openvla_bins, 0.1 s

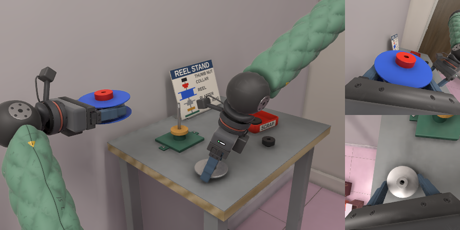R 95 124 725, -29 81 50, 43 -36 83, 78. L -152 -21 703, 65 -18 74, 76 23 -61, 87. Camera 418, -4 -92 -39

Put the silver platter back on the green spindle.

128 122 126 128 128 128 172 128 128 128 128 128 128 188
